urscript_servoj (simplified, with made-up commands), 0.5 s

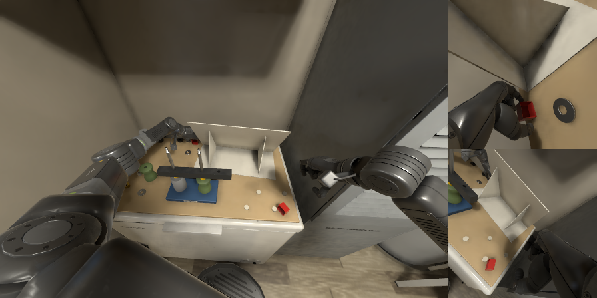R joints 57 42 -51 125 56 -85 34, 417 -107 1074, 0 0 -100, 84 55 0, 26, tips 16 18 107, 17 75 108, 6 43 74, -10 40 66, -21 39 60. L joints 55 46 -56 42 106 -42 -97, 626 469 888, 42 26 -87, -52 85 0, 32, tips 15 -14 125, 15 -79 126, 6 -43 74, -10 -40 66, -22 -39 60. Torso joints 387. Base. Head 23 44. Camera 68 34 1483, 66 29 -70, 40 -92 0
right: servoj([1.0003, 0.7377, -0.8857, 2.1737, 0.9810, -1.4886, 0.5909])
right: rq_move(187)
right: set_thumb([0.016, 0.018, 0.107])
right: set_index([0.017, 0.075, 0.108])
right: set_middle([0.006, 0.043, 0.074])
right: set_ring([-0.010, 0.040, 0.066])
right: set_little([-0.021, 0.039, 0.060])
left: servoj([0.9578, 0.8092, -0.9801, 0.7359, 1.8432, -0.7398, -1.6984])
left: rq_move(169)
left: set_thumb([0.015, -0.014, 0.125])
left: set_index([0.015, -0.079, 0.126])
left: set_middle([0.006, -0.043, 0.074])
left: set_ring([-0.010, -0.040, 0.066])
left: set_little([-0.022, -0.039, 0.060])
set_torso([0.387])
set_base([0.000, 0.000, 0.0000])
set_head([0.4094, 0.7687])

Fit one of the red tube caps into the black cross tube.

right: rq_move(186)
right: set_middle([0.006, 0.044, 0.074])
right: set_ring([-0.010, 0.040, 0.065])
left: servoj([0.9588, 0.8057, -0.9788, 0.7290, 1.8436, -0.7418, -1.7036])
left: rq_move(201)
left: set_thumb([0.015, -0.020, 0.124])
left: set_index([0.015, -0.074, 0.125])
left: set_ring([-0.010, -0.040, 0.067])
left: set_little([-0.021, -0.039, 0.060])
